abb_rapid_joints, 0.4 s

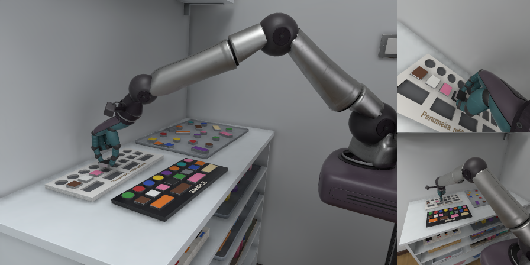R joints -36 54 -6 61 -19 33 38, 676 356 41, 0 0 -100, 99 15 0, 13, tips 15 28 124, 15 66 125, 7 45 63, -11 43 56, -22 42 51. Torso joints 573. Base. Camera 36 931 362, 50 -83 -27, -85 -53 5
MoveAbsJ [-35.8,53.6,-6.2,61.1,-18.5,32.8,37.9], vmax, fine, tool0;
g_MoveTo 12.6;
Set_thumb [15.2,27.9,124.2];
Set_index [14.9,66.0,124.9];
Set_middle [6.8,44.8,62.9];
Set_ring [-10.5,42.6,55.9];
Set_little [-22.0,41.7,51.2];
Set_torso [572.8];
Set_base [0.0,0.0,0.0];

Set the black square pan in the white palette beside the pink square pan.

MoveAbsJ [-35.8,54.3,-6.2,61.2,-18.6,31.8,37.9], vmax, fine, tool0;
g_MoveTo 0.0;
Set_thumb [16.0,38.7,121.0];
Set_index [16.4,56.8,123.0];
Set_middle [6.8,44.8,62.8];
Set_ring [-10.7,42.8,55.5];
Set_little [-21.3,40.8,52.0];
Set_base [0.0,-0.1,0.0];
